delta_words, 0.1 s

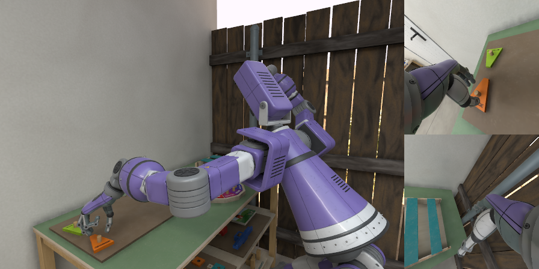R 350 33 1416, 0 100 0, -21 0 98, 96, tips 15 -12 123, 21 106 124, 4 106 125, -13 107 122. L -345 407 682, 0 100 -1, 99 0 16, 37, tips 15 -21 125, 24 -73 126, 6 -73 125, -10 -40 66. Base. Camera 469, 0 14 99, 100 2 0

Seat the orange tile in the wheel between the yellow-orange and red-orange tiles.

R right 0t500500500i500500500m500500500r500500500 L right 1 down 16 away 1 tipaway 0 close 10t500494499i500506500m500504500r500500500 B500500500
